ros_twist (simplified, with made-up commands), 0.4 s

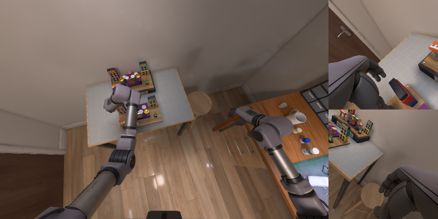R 421 -392 1030, 0 0 -100, 93 37 0, 30, tips 15 24 124, 22 69 125, 5 69 125, -11 40 66, -27 38 59. L 522 306 973, 3 -6 -100, 10 -99 6, 66, tips 15 -6 124, 24 -87 126, 5 -87 126, -11 -40 63, -27 -38 57. Base. Head 0 69. Camera 216 0 1707, 36 0 -93, 0 -100 0

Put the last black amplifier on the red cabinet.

right_twist: {linear: {x: 0.000, y: 0.000, z: 0.000}, angular: {x: 0.00, y: 0.00, z: 0.00}}
right_gripper: {position: 0.030}
right_thumb: {thumb_x: 0.000, thumb_y: 0.000, thumb_z: 0.000}
right_index: {index_x: 0.000, index_y: 0.000, index_z: 0.000}
right_middle: {middle_x: 0.000, middle_y: 0.000, middle_z: 0.000}
right_ring: {ring_x: 0.000, ring_y: 0.000, ring_z: 0.000}
right_little: {little_x: 0.000, little_y: 0.000, little_z: 0.000}
left_twist: {linear: {x: -0.161, y: -0.035, z: 0.099}, angular: {x: -0.45, y: -0.15, z: -1.09}}
left_gripper: {position: 0.066}
left_thumb: {thumb_x: 0.000, thumb_y: 0.000, thumb_z: 0.000}
left_index: {index_x: 0.000, index_y: 0.000, index_z: 0.000}
left_middle: {middle_x: 0.000, middle_y: 0.000, middle_z: 0.000}
left_ring: {ring_x: 0.000, ring_y: 0.000, ring_z: 0.002}
left_little: {little_x: 0.001, little_y: 0.000, little_z: 0.004}
cmd_vel: {linear: {x: 0.000, y: 0.000}, angular: {z: 0.000}}
head: {pan: 0.00, tilt: 0.00}
